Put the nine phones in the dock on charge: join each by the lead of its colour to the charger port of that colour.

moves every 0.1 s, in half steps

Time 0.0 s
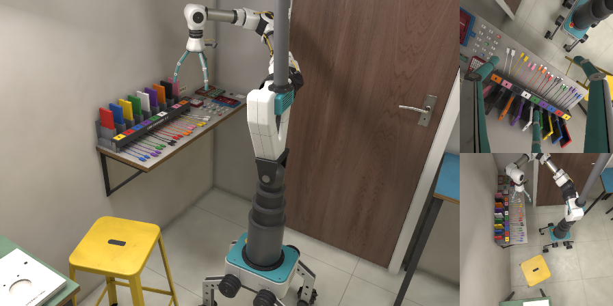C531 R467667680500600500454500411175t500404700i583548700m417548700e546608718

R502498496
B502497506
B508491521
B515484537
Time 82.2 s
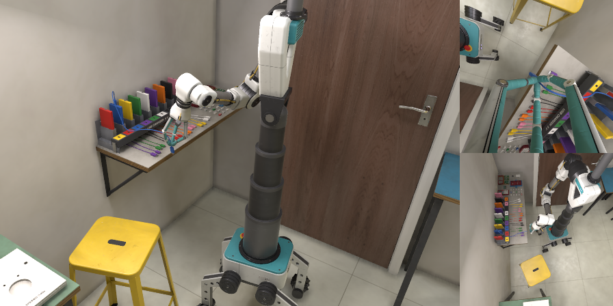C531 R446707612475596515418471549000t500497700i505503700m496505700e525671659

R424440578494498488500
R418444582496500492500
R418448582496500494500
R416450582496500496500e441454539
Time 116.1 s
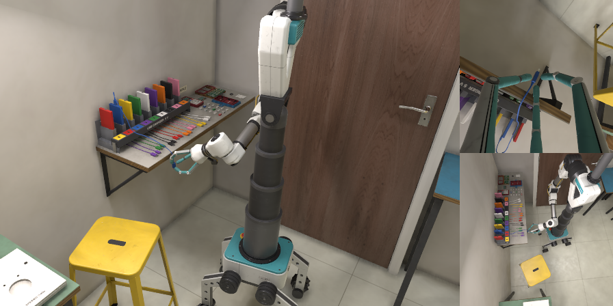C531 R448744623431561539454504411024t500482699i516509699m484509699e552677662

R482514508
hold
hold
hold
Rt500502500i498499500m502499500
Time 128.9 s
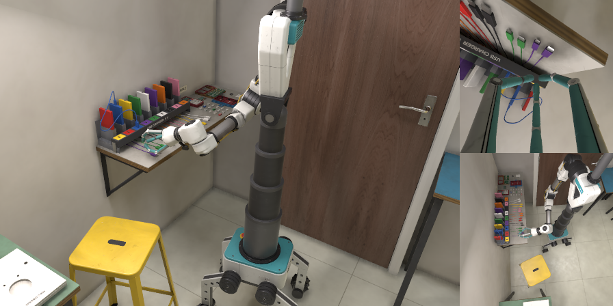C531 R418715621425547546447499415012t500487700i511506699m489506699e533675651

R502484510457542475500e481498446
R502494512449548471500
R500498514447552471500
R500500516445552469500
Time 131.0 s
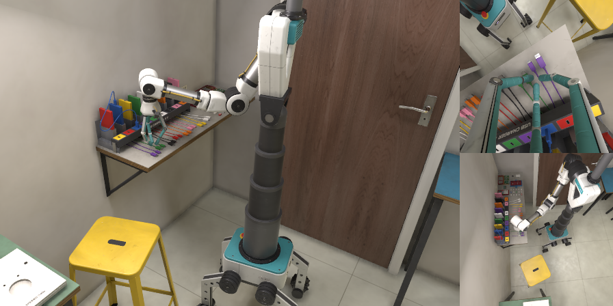C531 R423721629500600500400500503012t500487700i511506699m489506699e513667629

R502542500500502500500
R502534498500502500500
R502530498
hold
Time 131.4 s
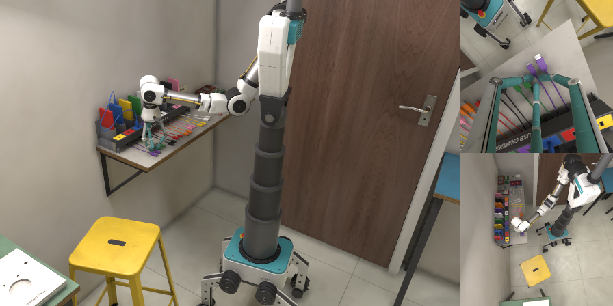C531 R424728629500600500400500504012t500487700i511506699m489506699e514667630

R502508498
hold
R500506498t500503500i498499500m502499500
Rt500505500i496498500m504498500
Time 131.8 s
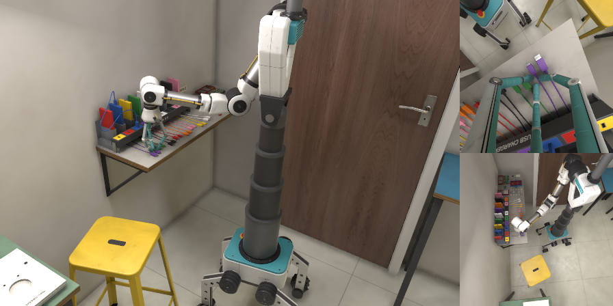C531 R424728629500600500400500504012t500487699i511506699m490506699e514667630

hold
Rt500505500i496498500m504498500
Rt500505500i496498500m504498500
Rt500505500i496497500m504498500
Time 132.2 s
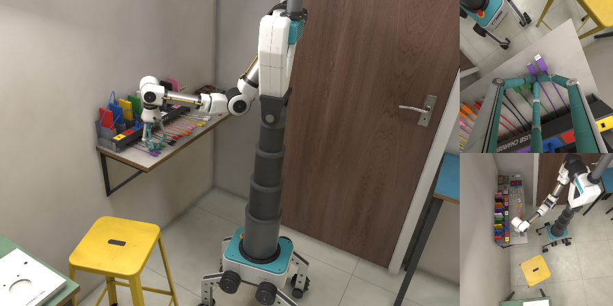C531 R424728629500600500400500504004t500492700i508505700m493504700e514667630

R502506498t500505500i495497500m504498500
Rt500506500m505497500
Rt500507499i494497499m506497499
Rt500508499i493497499
Ri493496499m507496499
Rt500505498i495497498m504497498
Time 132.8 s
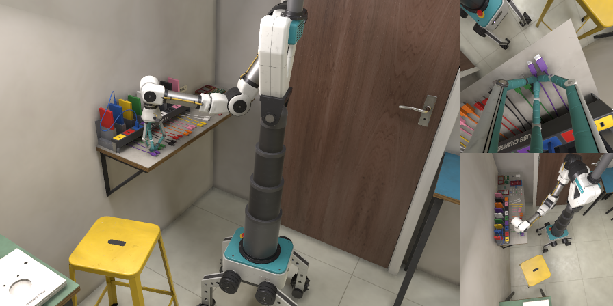C531 R424728629500600500400500504001t500495701i508505701m495503701e514667630

Rt500510496i489494495m510494495
Rt500511496i488493495m511493495
R502506498
R508498496
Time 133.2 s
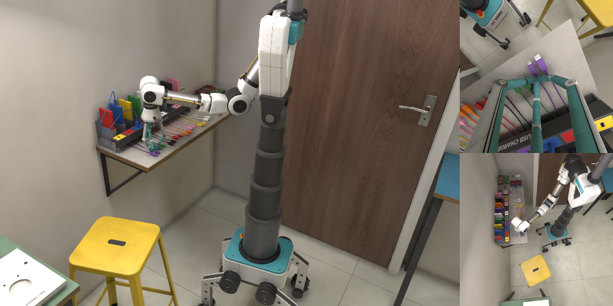C531 R424728629500600500400500504000t500496701i507505701m495504700e514667630

R512488492
R516478490
R516472488t500509497i490494496m509493496
R512478490t500508497m509494497
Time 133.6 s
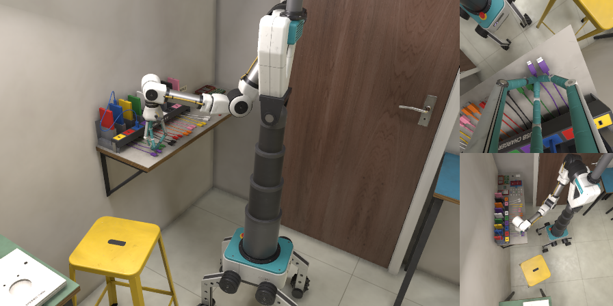C531 R426725628500600500400500504000t500496701i507505701m495504701e515668629

hold
hold
R502496498
hold
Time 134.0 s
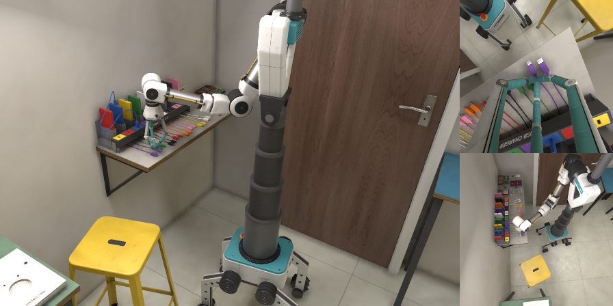C531 R426724628500600500400500504000t500496701i507505701m495504701e516668628

hold
hold
R506494516500496500500
R511492536500490500500
R520488564500482500500
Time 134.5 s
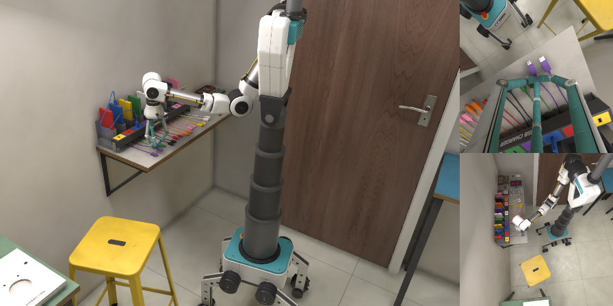C531 R427723630500600500400500502000t500496701i507505701m496504701e516669630

R526486585500476500500
R534484597500472500500
R540486603500470500500
R546492601500470500500
